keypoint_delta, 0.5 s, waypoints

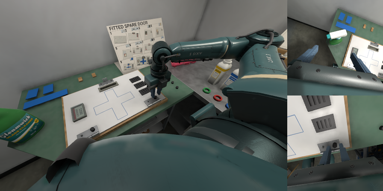R 62 364 323, 1 100 -1, 85 0 53, 27. L -448 109 81, -30 88 36, 78 1 63, 105. Base. Head -31 49. Camera 419, 0 76 65, 100 0 0

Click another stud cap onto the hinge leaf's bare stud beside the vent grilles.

R592478566490501508508501493 L500500500 B500500500
